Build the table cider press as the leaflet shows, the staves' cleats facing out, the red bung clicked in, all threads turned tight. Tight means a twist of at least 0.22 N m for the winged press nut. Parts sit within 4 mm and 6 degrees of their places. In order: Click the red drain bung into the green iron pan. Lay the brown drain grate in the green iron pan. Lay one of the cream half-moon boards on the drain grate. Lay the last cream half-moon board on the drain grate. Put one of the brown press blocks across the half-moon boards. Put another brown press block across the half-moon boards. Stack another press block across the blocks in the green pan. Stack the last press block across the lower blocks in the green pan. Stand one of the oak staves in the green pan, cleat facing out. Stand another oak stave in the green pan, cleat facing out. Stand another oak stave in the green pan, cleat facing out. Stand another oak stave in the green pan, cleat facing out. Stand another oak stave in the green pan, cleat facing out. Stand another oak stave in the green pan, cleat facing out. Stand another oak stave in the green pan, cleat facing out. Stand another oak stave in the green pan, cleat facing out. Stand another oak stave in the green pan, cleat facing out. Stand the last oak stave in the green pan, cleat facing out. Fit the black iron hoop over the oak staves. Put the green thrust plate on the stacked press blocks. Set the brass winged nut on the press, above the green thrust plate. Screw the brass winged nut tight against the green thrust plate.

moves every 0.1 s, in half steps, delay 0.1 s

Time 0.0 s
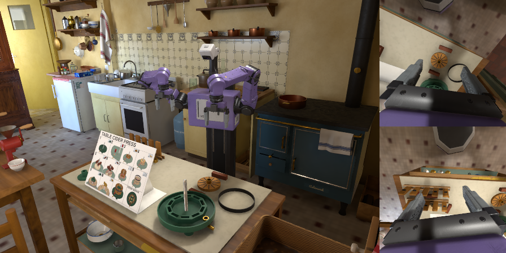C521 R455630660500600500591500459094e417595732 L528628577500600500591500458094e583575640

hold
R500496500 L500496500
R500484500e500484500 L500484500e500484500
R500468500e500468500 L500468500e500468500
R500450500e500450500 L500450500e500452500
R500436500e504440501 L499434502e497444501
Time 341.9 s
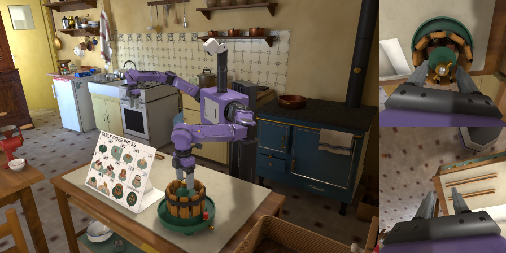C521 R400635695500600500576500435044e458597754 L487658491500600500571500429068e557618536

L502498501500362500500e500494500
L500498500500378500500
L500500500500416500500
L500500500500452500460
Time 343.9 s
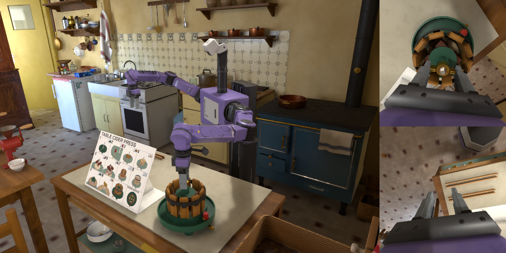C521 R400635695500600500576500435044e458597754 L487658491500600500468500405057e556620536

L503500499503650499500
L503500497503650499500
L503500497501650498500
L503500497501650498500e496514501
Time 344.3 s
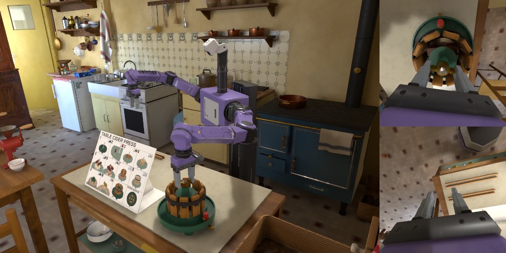C521 R400635695500600500576500435044e458597754 L487658491499600500409499458057e556622536

L503500497501650498500
L503500497501650498500
L501500496501650498500
L501500496501650498500e492512500
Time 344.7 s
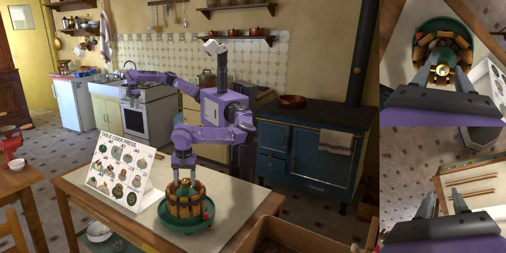C521 R400635695500600500576500435044e458598753 L487658491499600500407499537057e556624536

L501500496501650498500
L501500496501650498500
Re498500499 L501500498501640498500e491514501
L501500498501624498500
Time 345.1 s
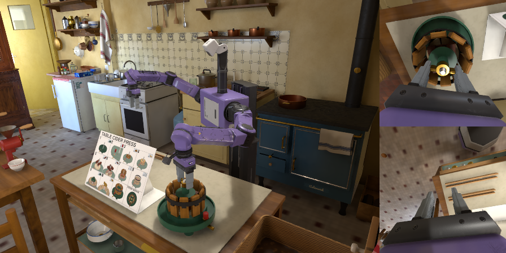C521 R400635695500600500576500435044e458597753 L488658491499600500463500593057e555626536

L501500498500586500500
hold
hold
hold
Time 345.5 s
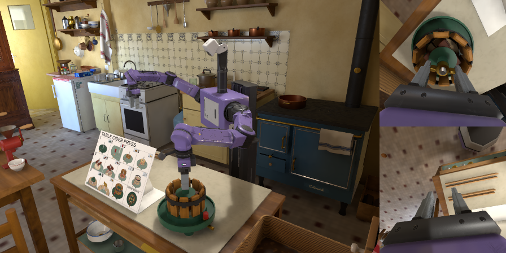C521 R400635695500600500576500435044e458597754 L488658491500600500498500600057e555627536

hold
hold
L499500497500500500511
hold
hold
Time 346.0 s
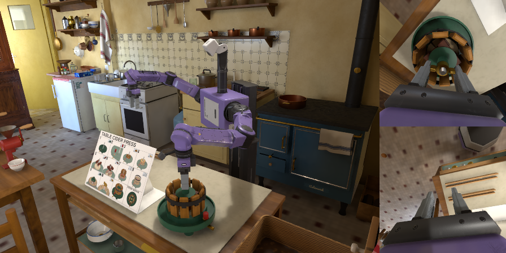C521 R400635695500600500576500435044e458598754 L488658491500600500500500600059e555627536

hold
L499498502500482500500
L501498503500448500500
L502500501500410500500
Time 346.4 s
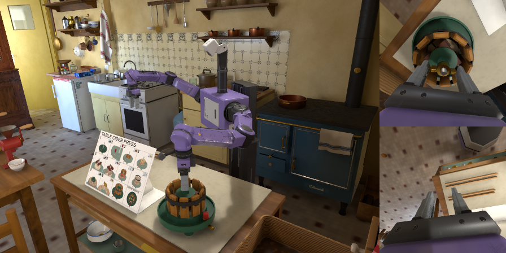C521 R400635695500600500576500435044e458598754 L487658491500600500498500600068e554627536

L500500500500380500500e504490499
L500500500498362499500
L500500500498354499500
L500500500498350499500e501490498
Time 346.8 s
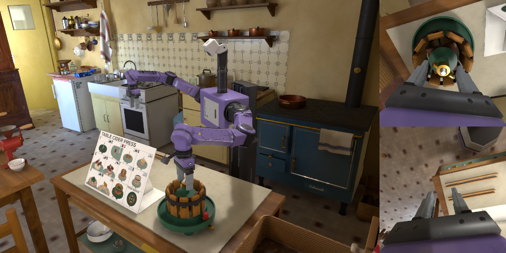C521 R400635695500600500576500435044e458598754 L487658491500600500438500578068e555625536

L500500500500350500500
L500500500500350500500
L500500500500350500500
L500498500500348500500e502490501
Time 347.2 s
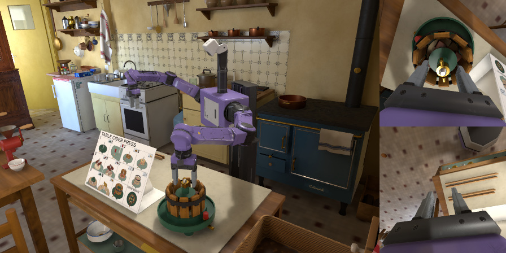C521 R400635695500600500576500435044e458597754 L487658491500600500400500508068e556623536

L502498501500348500500
L502500501500348500500
L500500500500350500500
L500500500500350500500e502492501
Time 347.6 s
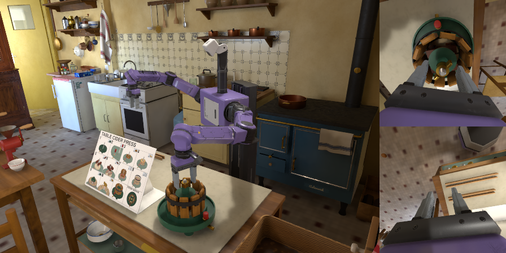C521 R400635695500600500576500435044e458598753 L488658491500600500420500440068e556622536

L500500500500350500500
L500500500498348499500
L500500500498348499500
L500498500500348500500e502490501
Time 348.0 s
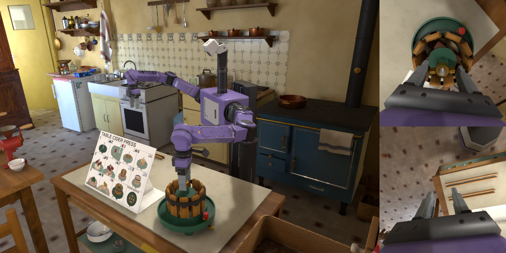C521 R400635695500600500576500435044e458598753 L487659491500600500499500400068e556619536

L500498500500350500500
L502500501500350500500
L502500501500350500500
L500500500500354500500e503492503
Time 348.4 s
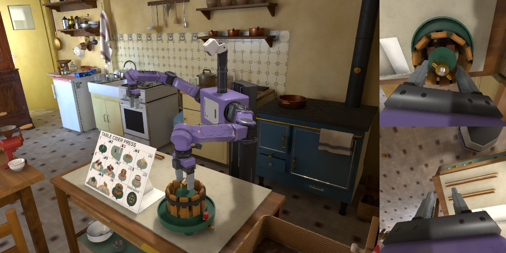C521 R400635695500600500576500435044e458597754 L487658491500600500572500431068e557617536

L500498500500366500500
L500500500500394500500
L500498500500434500500
L500500500500468500460
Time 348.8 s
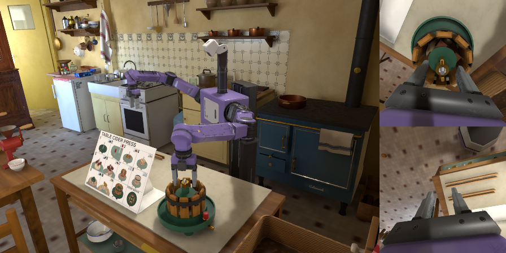C521 R400635695500600500576500435044e458598753 L487658491500600500600500493068e557616536

L499500502500490500460
L499500502500498500460
L502500501500500500470
hold
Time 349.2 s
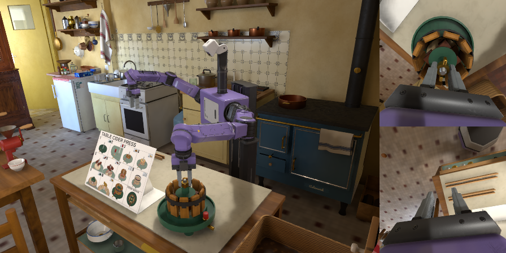C521 R400635695500600500576500435044e458598753 L487658491500600500600500502029e557616536

hold
L502500501500518500500
L502500501500546500500
L502500501500582500500
L502500501500608500500e501514498
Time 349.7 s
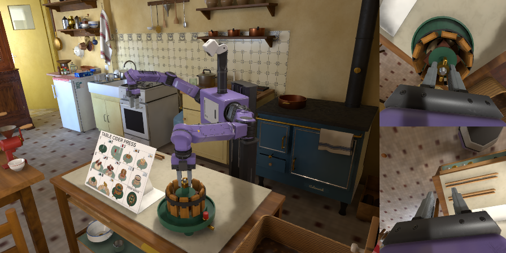C521 R400635695500600500576500435044e458598753 L487658491500600500599500490029e557616536

L502500501500626500500
L502500501500634500500
L502500501500636500500
L502500501502636501500
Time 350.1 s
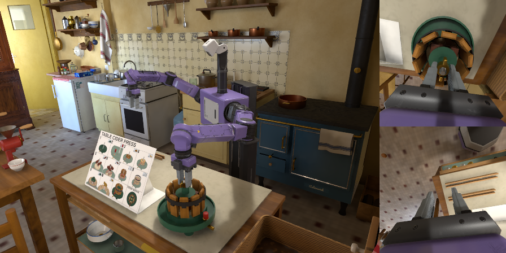C521 R400635695500600500576500435044e458598753 L487659491500600500565500424029e557618536

L502500501502636501500e500514500
L503500499502638501500
L503500499502638501500
L503500499502638501500
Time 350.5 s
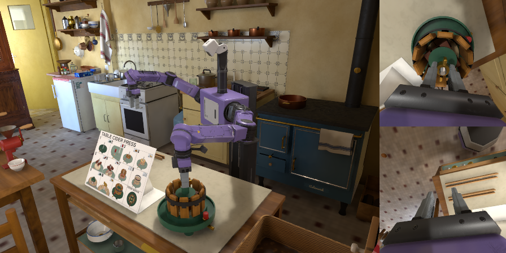C521 R400635695500600500576500435044e458598753 L487659491500600500496500400029e556620536

L503500499500636500500e497512497
L503500499500636500500
L503500499501636498500
L503500497501636498500
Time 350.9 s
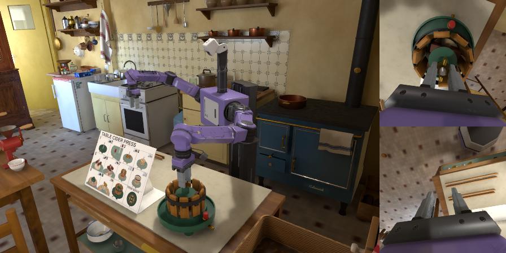C521 R400635695500600500576500435044e458597754 L487659491500600500437500422029e556621536

L503500497501632498500e492510500
L500500500502624501500
L499500502503596499500
L501500503502560501500
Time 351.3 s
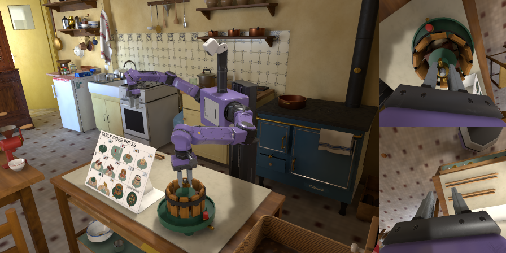C521 R400635695500600500576500435044e458598754 L487659491500600500401500487028e556623536

L501500503500532500500
hold
hold
hold
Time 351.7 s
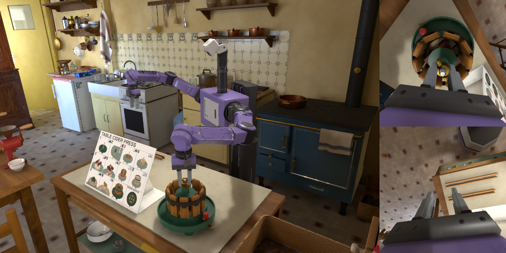C521 R400635695500600500576500435044e458597753 L487659491500600500400500499028e556623536

L502500501500504500540
hold
hold
hold
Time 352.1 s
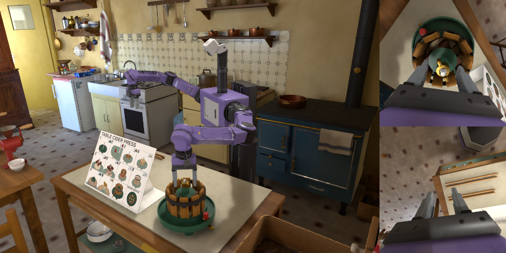C521 R400635695500600500576500435044e458598754 L488659491500600500400500500068e556623536

hold
hold
L501464503
L505430510
L524410537
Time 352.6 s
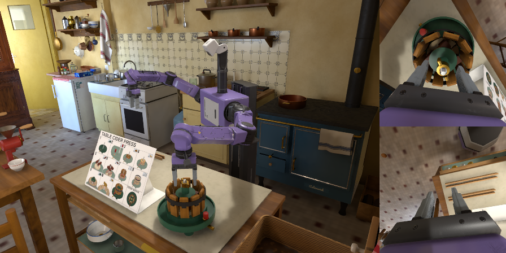C521 R400635695500600500576500435044e458598754 L488655491500600500400500500068e556622536

L547412571
L570432604
L583452622
L580468619
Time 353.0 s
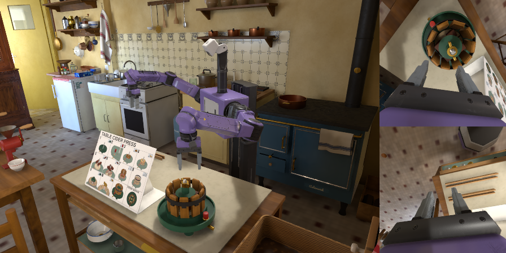C521 R400635695500600500576500435044e458598753 L494643502499600499400499500068e564619536

L568480605
L545488571
hold
L510500516
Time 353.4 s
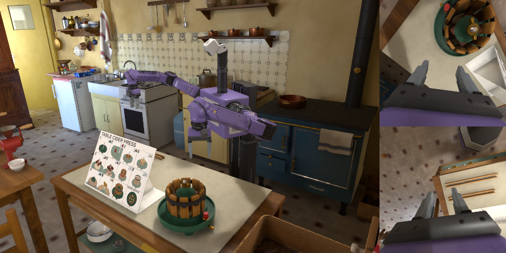C521 R400635695500600500576500435044e458598753 L505640517499600499400499500068e579620537

hold
hold
hold
hold
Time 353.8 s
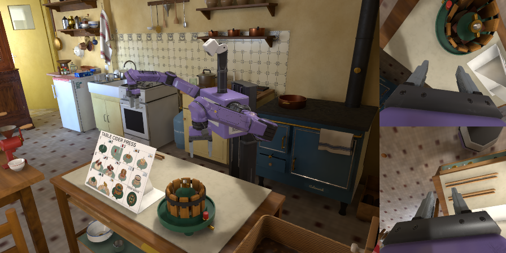C521 R400635695500600500576500435044e458598754 L505640518500600500400500500068e580620537

hold
hold
hold
hold
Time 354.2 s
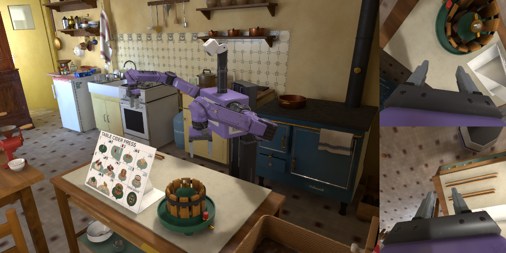C521 R400635695500600500576500435044e458598754 L505640518500600500400500500068e580620537

hold
hold
hold
hold
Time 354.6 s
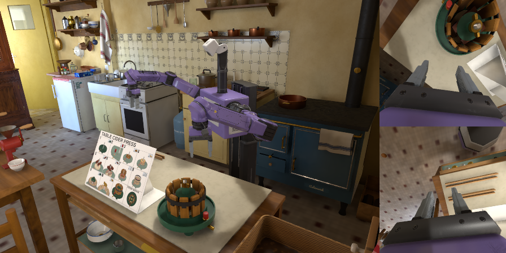C521 R400635695500600500576500435044e458598754 L505640518500600500400500500068e580620537

done
